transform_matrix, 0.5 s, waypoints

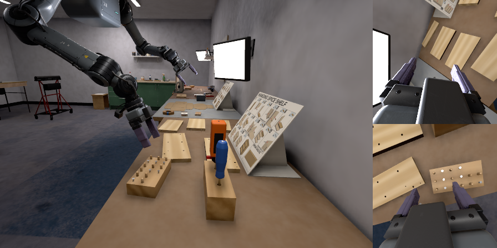R 393 -462 982, 42 -5 -91, -13 -99 0, 87. L 512 197 1182, 68 -22 -70, -73 -19 -66, 91. Base. Camera 549 -1087 1227, -4 96 -28, 100 5 2
right matrix: 0.897 -0.135 0.422 0.393 -0.124 -0.991 -0.054 -0.462 0.425 -0.004 -0.905 0.982; gripper: 0.087
left matrix: -0.009 -0.730 0.683 0.512 -0.956 -0.194 -0.220 0.197 0.293 -0.655 -0.696 1.182; gripper: 0.091
base: 0.000 0.000 0.000

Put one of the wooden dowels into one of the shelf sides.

right matrix: 0.896 -0.134 0.423 0.393 -0.124 -0.991 -0.053 -0.462 0.426 -0.005 -0.904 0.948; gripper: 0.020
left matrix: -0.009 -0.731 0.683 0.512 -0.956 -0.194 -0.220 0.197 0.293 -0.655 -0.697 1.182; gripper: 0.015
